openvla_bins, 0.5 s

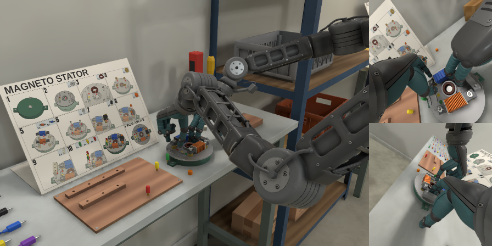R 73 41 1110, -6 92 39, -79 20 -58, 86, tips 15 -4 125, 24 97 125, 7 98 125, -10 40 66. L -32 51 1051, -1 91 42, 74 29 -61, 18, tips 15 -23 124, 15 -70 125, 7 -42 67, -10 -41 61. Base. Camera 529, 1 -91 -41

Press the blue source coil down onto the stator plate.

128 128 128 128 128 128 238 128 128 128 128 128 128 128 127 128 128 128 128 127 120 124 130 129 126 45 128 126 128 128 128 128 127 128 132 128 128 130 128 128 128
